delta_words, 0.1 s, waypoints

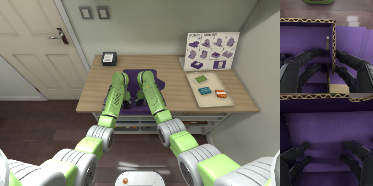R 31 741 473, -1 100 2, -100 -1 1, 70, tips 19 -43 147, 18 43 147, -18 43 146, -18 -43 147. L -108 742 460, 0 100 0, -100 0 0, 19, tips 18 19 146, 18 -16 146, -18 -17 146, -18 17 146. Base. Head 0 53. Camera 759, 0 80 60, 100 0 0

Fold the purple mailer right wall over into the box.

R right 1 down 9 near 2 tipleft 1 open 1t500501500i500502501m500500500r500501501 L left 7 up 65 near 1 tipaway 1 cw 3 tipright 1 open 26t500514501i500484501m500485501r500515501 B500500500 E499500
